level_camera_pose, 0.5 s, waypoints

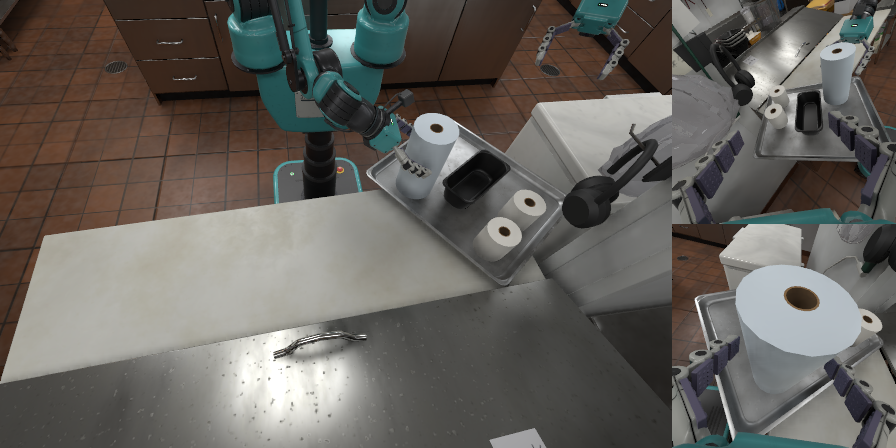R 229 559 533, 80 60 8, 9 0 -100, 116. L 537 409 656, -43 50 -76, -82 14 55, 116. Camera 684, 4 86 51, 100 -4 0
R557640383580560508509500400116 L634602414457550424418514555116

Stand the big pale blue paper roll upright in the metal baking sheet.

R540618382580560508509500400116
